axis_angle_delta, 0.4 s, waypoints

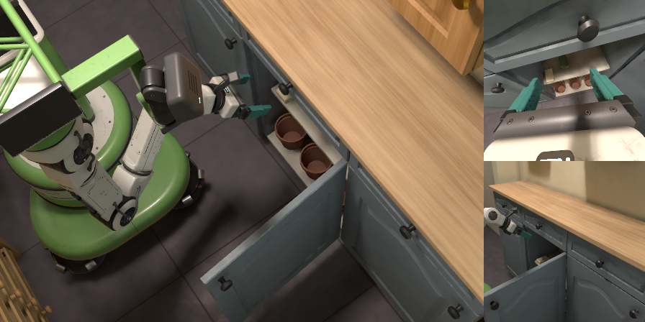R 321 444 332, 7 77 -63, 100 -9 0, 94. Camera 1064 76 1793, -38 15 -91, 56 82 -10

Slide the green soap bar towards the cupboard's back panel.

position: 0.0 0.0 -10.1
